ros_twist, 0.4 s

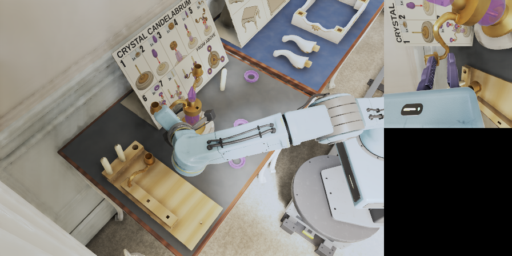R 763 30 171, 27 -85 -45, -58 23 -78, 24. Camera 708 526 878, 0 -55 -84, -100 1 -1

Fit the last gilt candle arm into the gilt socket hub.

twist: {linear: {x: 0.050, y: 0.073, z: -0.040}, angular: {x: 1.13, y: -0.17, z: -0.18}}
gripper: {position: 0.039}
